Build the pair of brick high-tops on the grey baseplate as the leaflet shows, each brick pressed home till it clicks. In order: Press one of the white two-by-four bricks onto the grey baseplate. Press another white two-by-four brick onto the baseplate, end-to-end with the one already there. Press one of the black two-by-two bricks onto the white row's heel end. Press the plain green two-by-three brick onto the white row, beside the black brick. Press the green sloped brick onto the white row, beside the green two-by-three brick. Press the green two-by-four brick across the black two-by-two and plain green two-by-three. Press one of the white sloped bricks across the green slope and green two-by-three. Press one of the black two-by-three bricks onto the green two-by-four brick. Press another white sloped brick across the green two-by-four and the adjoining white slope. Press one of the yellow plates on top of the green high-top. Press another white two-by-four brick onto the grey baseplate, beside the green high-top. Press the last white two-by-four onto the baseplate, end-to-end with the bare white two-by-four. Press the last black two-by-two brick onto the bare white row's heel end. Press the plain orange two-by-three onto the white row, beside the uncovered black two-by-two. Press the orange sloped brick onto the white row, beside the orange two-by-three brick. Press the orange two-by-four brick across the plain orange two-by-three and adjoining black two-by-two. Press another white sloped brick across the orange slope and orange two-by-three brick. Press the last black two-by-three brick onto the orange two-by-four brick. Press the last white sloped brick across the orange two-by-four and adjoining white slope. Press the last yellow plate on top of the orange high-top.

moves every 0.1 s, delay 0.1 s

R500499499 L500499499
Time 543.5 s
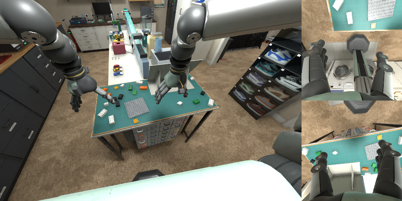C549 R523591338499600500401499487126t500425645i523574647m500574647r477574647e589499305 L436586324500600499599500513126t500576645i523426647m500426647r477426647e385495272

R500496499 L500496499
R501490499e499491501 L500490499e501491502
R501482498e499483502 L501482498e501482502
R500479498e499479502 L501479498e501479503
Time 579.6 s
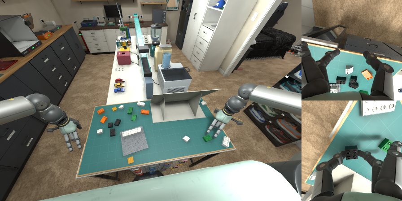C549 R611659334500600500437500423025t500477644i523597634m500520646r477597634e635553273 L381657320500600500472500596060t500540645i523398629m500462646r477398629e355549262

R442487495500490500500i500496502r500497502
R440488494500490500500r500499501e485494533
R441488494500490500500t500530486i500501499r500499501e480489537 Le501499501
R441488494499490500500r500497502e475488541
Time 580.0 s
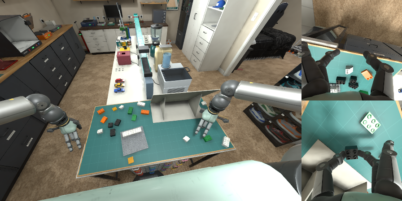C549 R582652332500600501451501413025t500478644i523586642m500520646r477591639e631552283 L381658320500600500472500596060t500540645i523398629m500462646r477398629e356549262

R441489494499489501500r500498501e470493541
R441489494500489501500e467493540
R442490494500490500500
R441490494500490500500
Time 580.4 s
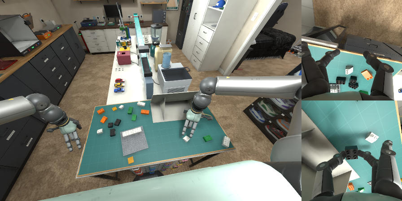C549 R556647331500600500466500406025t500478644i523584643m500520646r477585643e620547301 L381657320500600500472500596060t500540645i523398629m500462646r477398629e356549261

R441491494500490501500
R441491494500489501500e449493534
R441492494500489501500e443488531
R440492494500490501500e441489526
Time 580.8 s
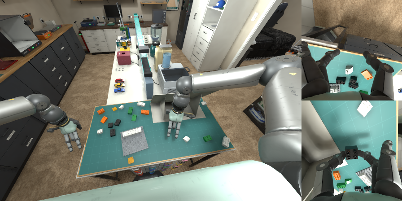C549 R530644329500600500481500402025t500478644i523584643m500520646r477584643e600545318 L381658320500600500472500596060t500540645i523398629m500462646r477398629e356549261

R441493494500490500500
R440495494500489501500e439494516
R441499494500489501500e437489511
R443506494500490501500e436496506
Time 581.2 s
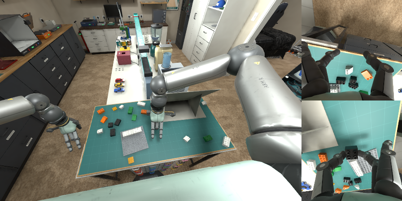C549 R503641327500600500497500400025t500478644i523584643m500520646r477584643e574540328 L381657320500600500472500596060t500540645i523398629m500462646r477398629e356549261

R444512495500490501500
R444515494500490501500
R444515495501490501500
R446516495501490501500
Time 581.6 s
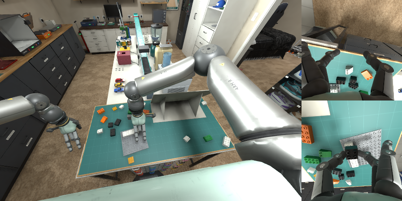C549 R477647325500600499513499401025t500478644i523584643m500520646r477584643e547541330 L382657320500600500472500596060t500540645i523398629m500462646r477398629e356549261

R449515494500490500500
R459512495500492500500
R470509496501495501500
R484505498501497501500
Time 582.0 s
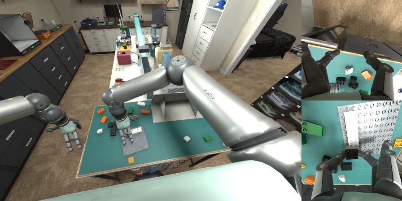C549 R457653324500600499526499403025t500478644i523584643m500520646r477584643e524547326 L382657320500600500472500596060t500540645i523398629m500462646r477398629e357549261

R494502499
R499500499
R501499499500500501500
hold
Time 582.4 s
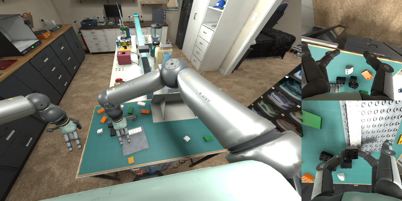C549 R453654324500600499528500404025t500478644i523584643m500520646r477584643e519549324 L382657320500600500472500596060t500540645i523398629m500462646r477398629e356549261

hold
R501499499
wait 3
R502499499
R503499499
hold
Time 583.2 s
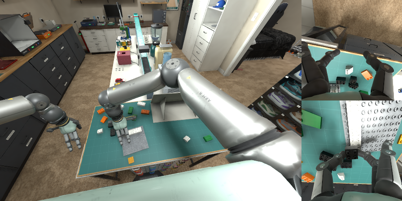C549 R453654324499600499528500404025t500478644i523584643m500520646r477584643e520549324 L382657320500600500472500596060t500540645i523398629m500462646r477398629e356549261

hold
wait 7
R502500496499499500500
R503500493498499499500
R504500492498499499500
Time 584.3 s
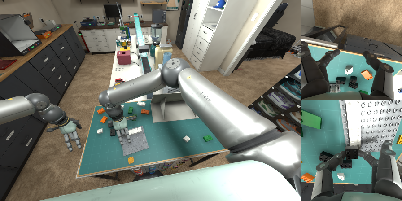C549 R453654323499600499528499404025t500478644i523584643m500520646r477584643e520549324 L382657320500600500472500596060t500540645i523398629m500462646r477398629e356549261

R503500493498499500500
hold
R502499498499500500500
hold
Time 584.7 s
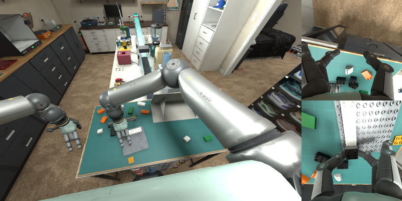C549 R454654321500600496529496404025t500478644i523584643m500520646r477584643e520549325 L382657320500600500472500596060t500540645i523398629m500462646r477398629e356549261

hold
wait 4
R501503499501500500500
R500506499
R501506499
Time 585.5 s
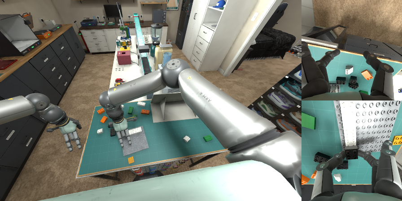C549 R454655321500600496529496404025t500478644i523584643m500520646r477584643e520550324 L382657320500600500472500596060t500540645i523398629m500462646r477398629e356549261

R501505500
hold
R501500500
R502500500
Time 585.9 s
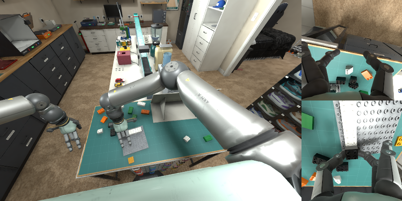C549 R454657321501600496529496404025t500478644i523584643m500520646r477584643e519551324 L382657320500600500472500596060t500540645i523398629m500462646r477398629e356549261

R504500499
R503500498
R501500496
R500500497
R499501498
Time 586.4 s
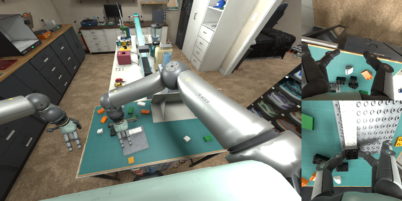C549 R454657321501600496529496404025t500478644i523584643m500520646r477584643e520551324 L382657320500600500472500596060t500540645i523398629m500462646r477398629e356549261

R500503499t500529486i500505497m500454471
R501506500
R502508500
R502508500
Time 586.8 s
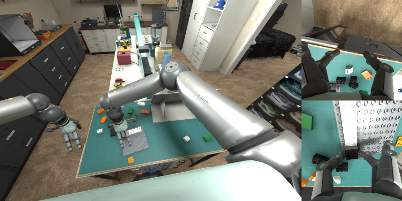C549 R454658321501600496529496404025t500478644i523586642m500520646r477584643e519552324 L382657320500600500472500596060t500540645i523398629m500462646r477398629e356549262

hold
R502507499t500529486m500455473
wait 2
R502505499t500515495m500474490r500502499
R502503499t500499500m500499500r500501500
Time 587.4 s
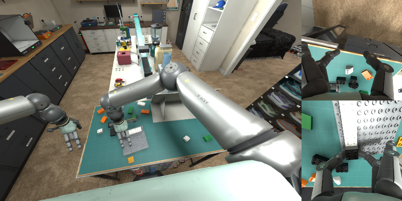C549 R454659321500600496529496404024t500479643i523589640m500521646r477584643e519552325 L382657321500600500472500596060t500540645i523398629m500462646r477398629e356549262

R502501499m500500501
R502500499
Rt500499500m500499500
Ri500501499m500500499
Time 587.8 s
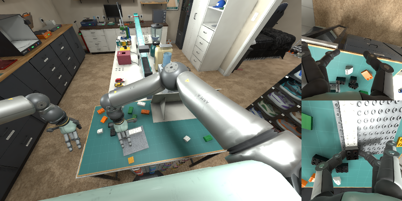C549 R454658321501600496529496404029t500477644i523589640m500523647r477585643e520552324 L382657320500600500472500596060t500540645i523398629m500462646r477398629e357549261

R501498499t500495500i500503498m500505499r500504498
R502496499t500489501i500506496m500510499r500511493
R506489499t500485501i500511492m500512500r500512491
R513484499t500486501m500511500r500508494
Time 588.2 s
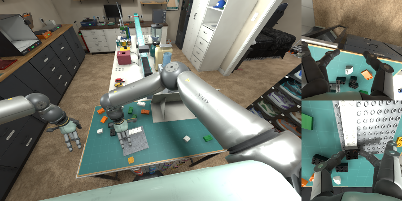C549 R455657321501600496529496404041t500471644i523591639m500529646r477590640e520552324 L382657320500600500472500596060t500540645i523398629m500462646r477398629e356549261

R530486498t500492500i500505496
R547490497501501500500t500496500i500504496r500511491
R557493497i500505496r500510492
R560495497r500508493
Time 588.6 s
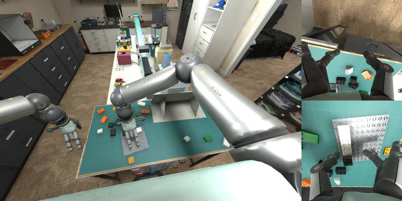C549 R470652320500600498528498404059t500461645i523598633m500537646r477597634e532547328 L382657320500600500472500596060t500540645i523398629m500462646r477398629e357549261

R560497497
R560498496500500500500
R560499496e554494499
R561499496e556493495
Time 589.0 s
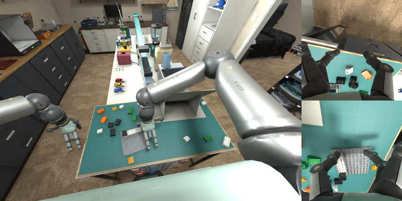C549 R496651318500600498528498404059t500461645i523602630m500538646r477602629e557545331 L382657320500600500472500596060t500540645i523398629m500462646r477398629e356549261

R561499497e555495490
R560500497500501500500e556497486 Le502498502
R560500496
R561501496
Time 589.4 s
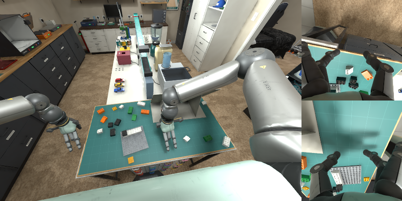C549 R522651317500600498528498404059t500461645i523602630m500538646r477602629e582543326 L381657320500600500472500596060t500540645i523398629m500462646r477398629e356549261

R560503496
R559503496501500499500e559511462
R560503497
R561503497
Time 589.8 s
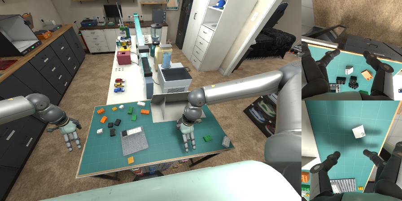C549 R548652315500600499528499404059t500461645i523602630m500538646r477602629e609544311 L381657320500600500472500596060t500540645i523398629m500462646r477398629e356548261

R559504497500501500500
R558505496
R557506496
R554505497501500500500
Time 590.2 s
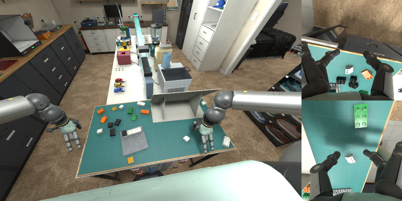C549 R574654314500600499527499404059t500461645i523602630m500538646r477602629e630549286 L381657320500600500472500596060t500540645i523398629m500462646r477398629e356548262

R543504498
R532503498
R518502499
R508501499
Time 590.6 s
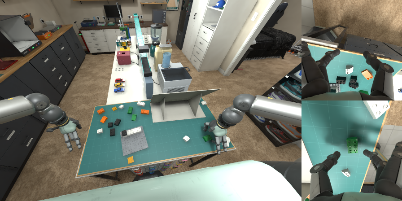C549 R592656313499600500527500404059t500461645i523602630m500538646r477602629e638553266 L381657321500600500472500596060t500540645i523398629m500462646r477398629e355548262

hold
hold
hold
hold
hold
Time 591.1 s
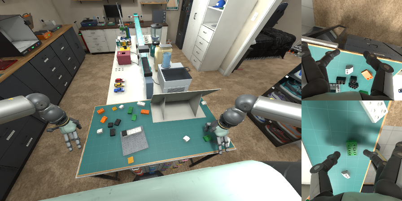C549 R593656313500600500527500404059t500461645i523602630m500538646r477602629e638553264 L381657320500600500472500596060t500540645i523398629m500462646r477398629e356548262

hold
R499500499
hold
R499499499
hold
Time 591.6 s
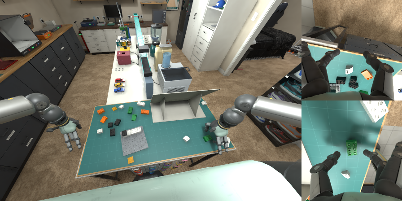C549 R592656313500600500527500404059t500461645i523602630m500538646r477602629e638553264 L381657321500600500472500596060t500540645i523398629m500462646r477398629e356548262

hold
R500504499t500502500m500498500
R499508499500499500500t500505500m500495500
R499512499
R499514499t500505500m500495500
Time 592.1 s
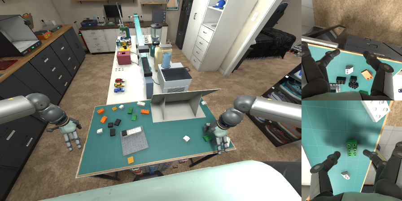C549 R592658313500600500527500404059t500461645i523602630m500537646r477602629e638553266 L381657321500600500472500596060t500540645i523398629m500462646r477398629e356548262

R500512499501499500500t500505500m500495500
R501507498t500505500m500495500
R500503498500500500500t500505500m500495500
Rt500505500m500495500
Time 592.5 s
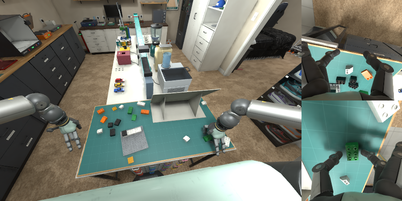C549 R592664313500600500529500404046t500467645i523602630m500530647r477602629e637554268 L381657320500600500472500596060t500540645i523398629m500462646r477398629e356548262

Rt500505500m500495500
Rt500505500m500495500
Rt500505500m500495500
Rt500505500m500495500
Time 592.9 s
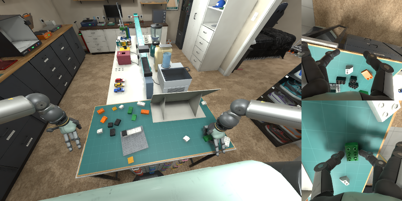C549 R592664313500600500528500404037t500471645i523602630m500526646r477602629e637554268 L381657320500600500472500596060t500540645i523398629m500462646r477398629e356548262

Rt500505500m500495500
R500498499t500501500m500499500
R497491499t500511496i500498501m500482493r500497502
R491484500t500523491i500495504m500466483r500494505
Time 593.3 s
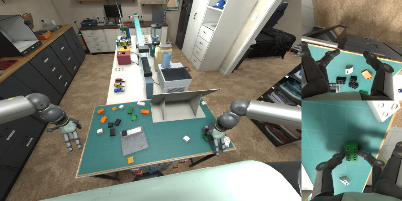C549 R592664313500600500528500404029t500476645i523602630m500522647r477602629e637554268 L381657320500600500472500596060t500540645i523398629m500462646r477398629e356548262

R475483501t500531484i500494505m500456472r500494505
R459484502i500494505m500457474r500494505
R450485503t500531485i500494505m500457474r500494505
R447486504i500493505r500493505
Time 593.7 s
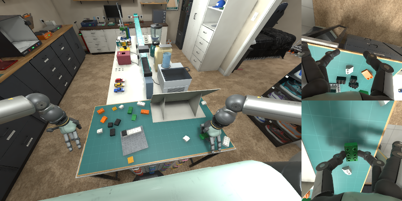C549 R581657314500600500528500404025t500478644i523597634m500520646r477596634e635552276 L381657321500600500472500596060t500540645i523398629m500462646r477398629e355548262

R445488503500500500500t500529486i500493504m500456473r500493504
R445491502i500493504r500493504
R445493502i500493504r500493504
R446494503i500493504r500493504e451495547
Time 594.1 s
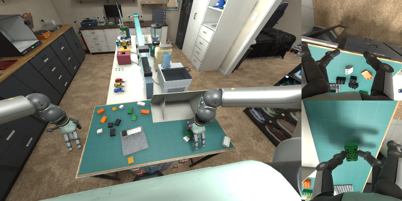C549 R557652315500600500528500404025t500478644i523588640m500520646r477588640e621549299 L381657320500600500472500596060t500540645i523398629m500462646r477398629e356548262

R445494503i500493504r500493504e445493544
R445495503i500494503r500494503
R445496503
R446497503i500497501r500497501
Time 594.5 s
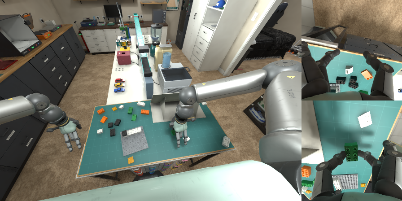C549 R533650318500600500528500404025t500478644i523581644m500520646r477581644e599548319 L381657320500600500472500596060t500540645i523398629m500462646r477398629e356548261

R446497503
R445497502e443494517
R445498503e442493512
R445499504501500500500
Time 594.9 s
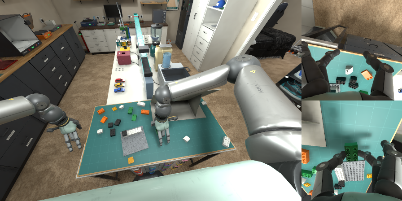C549 R508650319500600499528499404025t500478644i523578645m500520646r477578645e574548329 L381658320500600500472500596060t500540645i523398629m500462646r477398629e356548261

R446500503
R446499503
R449501502e449501496
R451501502e450492493
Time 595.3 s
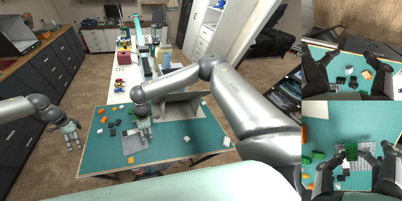C549 R484649322501600500528499404025t500478644i523578645m500520646r477578645e550548331 L382657320500600500472500596060t500540645i523398629m500462646r477398629e356548261

R461501502501500501500e460493492
R471503501e471499493
R484503501e484504496
R494502501e494504499
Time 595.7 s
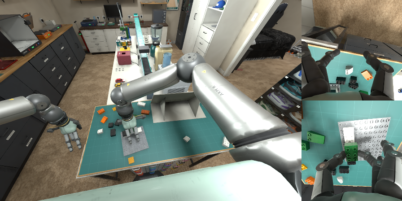C549 R466651323500600500528500404025t500478644i523578645m500520646r477578645e532547328 L382658320500600500472500596060t500540645i523398629m500462646r477398629e357548262

Re497502499
hold
hold
hold
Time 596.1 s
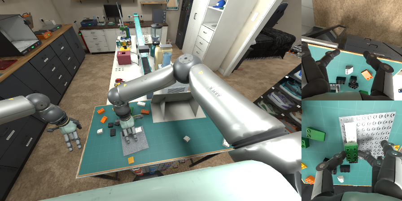C549 R464651324500600500528500404025t500478644i523578645m500520646r477578645e530547328 L382657320500600500472500596060t500540645i523398629m500462646r477398629e356548261

hold
hold
R502500499
R503500499
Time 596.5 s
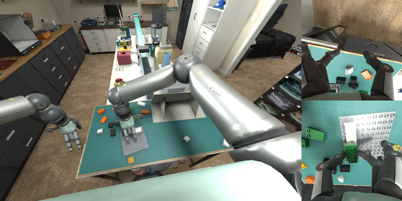C549 R464651324500600500528500404025t500478644i523578645m500520646r477578645e530547328 L382657320500600500472500596060t500540645i523398629m500462646r477398629e357548261

hold
hold
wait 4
R501502499499499500500
R500505499498499499500
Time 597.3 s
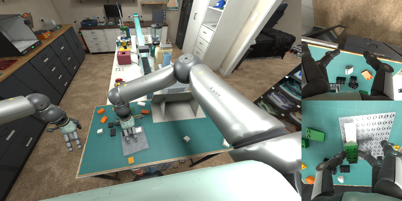C549 R464651324500600500528500404025t500478644i523578645m500520646r477578645e530547328 L382657320500600500472500596060t500540645i523398629m500462646r477398629e357548261

R500510498
R501513498
R501510499
R500505499
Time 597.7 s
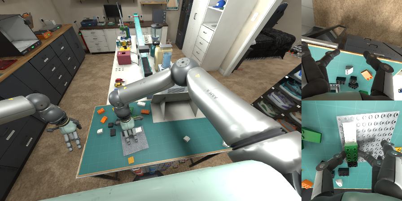C549 R464656323501600498529498404025t500478644i523578645m500520646r477578645e529550328 L382657320500600500472500596060t500540645i523398629m500462646r477398629e357548261

R500502500
R501501501
R502500499
R502500496
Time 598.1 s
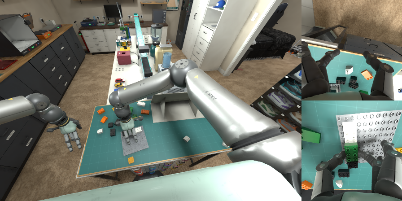C549 R463657324501600498529498404025t500478644i523578645m500520646r477578645e528551328 L382657320500600500472500596060t500540645i523398629m500462646r477398629e356548262

hold
R501500498
R500500500
R500501501
R500503501
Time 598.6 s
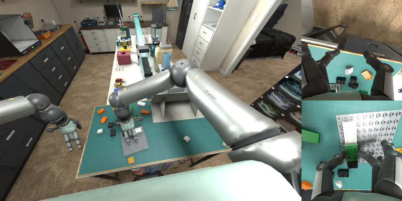C549 R463657323501600498529498404025t500478644i523578645m500520646r477578645e528551327 L382657320500600500472500596060t500540645i523398629m500462646r477398629e356548261

R501506499
R502509499
R502511499
R501509499
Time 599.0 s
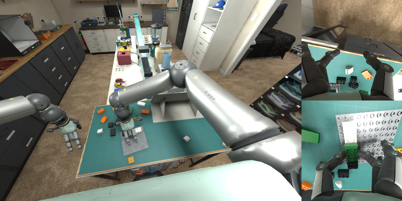C549 R463658324501600498529498404024t500478644i523578645m500520645r477578645e528552328 L382657320500600500472500596060t500540645i523398629m500462646r477398629e356548262

hold
hold
R502506499t500522491m500465483
R502503499t500508497m500487496
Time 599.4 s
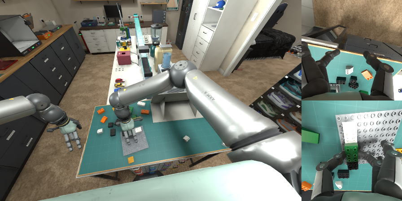C549 R463659324501600498529498404024t500479643i523578645m500521645r477578645e528552328 L381657321500600500472500596060t500540645i523398629m500462646r477398629e356548262

R501502499t500499500m500499500
R501501499m500500501
R502500498t500499500m500499500
Rt500499500m500499500
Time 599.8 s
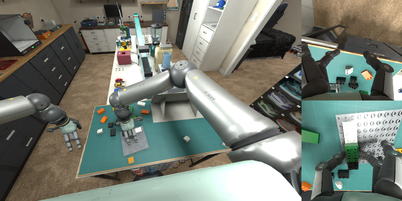C549 R463658324501600498529498404029t500477643i523578645m500523646r477578645e528552327 L382657320500600500472500596060t500540645i523398629m500462646r477398629e357548262

R501498499t500498500m500501499
R501495500t500493501i500508496m500507500r500508496
R501489501500504500500t500487501i500516491m500513500r500514492
R502483504500509500500t500485501i500517490m500515500r500514492
